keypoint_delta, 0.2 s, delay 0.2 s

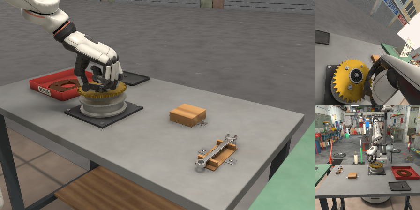R -172 328 869, 0 100 1, 99 0 13, 0, tips 25 52 154, 26 80 156, 9 62 96, -14 58 85, -30 57 77. Base. Camera 409, -1 39 92, 100 1 0

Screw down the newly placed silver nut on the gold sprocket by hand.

R496501502505501510500500484t501502499i501497499m500500500r500500500l500500500 B500500500
